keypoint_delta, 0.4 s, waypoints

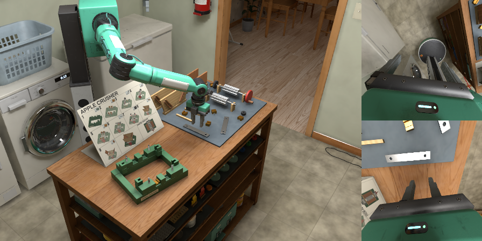R 82 1022 1425, 0 100 0, 85 0 -53, 37. L -230 709 2302, -1 100 0, 22 0 -98, 110. Base. Camera 1138, 0 58 82, 100 0 0

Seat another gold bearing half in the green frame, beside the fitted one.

R566519620497499495503499506 L500500501 B500500500
